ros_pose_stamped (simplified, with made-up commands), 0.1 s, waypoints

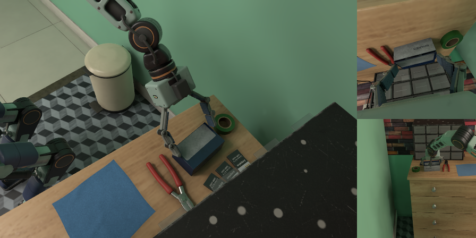R 428 -594 65, -1 -67 -75, 100 -1 0, 119. Camera 143 -766 661, 41 34 -84, 72 -69 7
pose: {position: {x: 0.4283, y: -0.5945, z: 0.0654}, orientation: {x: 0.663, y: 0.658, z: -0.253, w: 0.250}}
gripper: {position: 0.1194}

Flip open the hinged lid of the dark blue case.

pose: {position: {x: 0.4279, y: -0.5981, z: 0.0739}, orientation: {x: 0.680, y: 0.677, z: -0.199, w: 0.200}}
gripper: {position: 0.1160}
